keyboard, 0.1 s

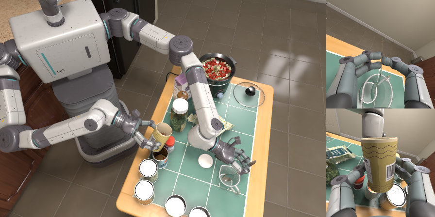R -11 786 368, 90 30 -32, -22 -33 -92, 55, tips 0 -37 145, 12 35 146, -12 34 146. L 339 855 279, 83 41 -38, -19 -43 -88, 0, tips 0 9 130, 12 -5 130, -12 -4 129. Camera 999, 1 84 54, 100 -1 0

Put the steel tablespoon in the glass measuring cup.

R> x15 L> d1 f6 w1 j2
